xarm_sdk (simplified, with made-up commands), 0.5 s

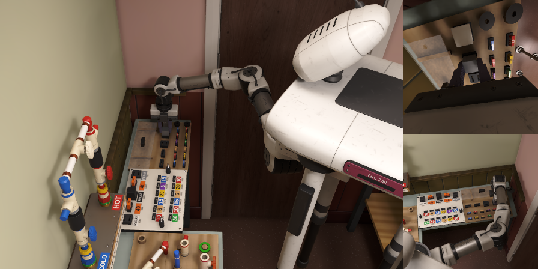R 826 -145 35, 0 1 -100, -84 -55 -1, 29. Base. Camera -33 845 1156, 42 -62 -66, -82 -57 1
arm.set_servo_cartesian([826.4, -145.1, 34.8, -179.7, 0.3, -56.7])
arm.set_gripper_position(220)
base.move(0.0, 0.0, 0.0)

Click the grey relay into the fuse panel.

arm.set_servo_cartesian([813.6, -88.8, 64.8, -179.6, 0.2, -56.7])
arm.set_gripper_position(0)
base.move(-0.2, 0.2, 0.0)
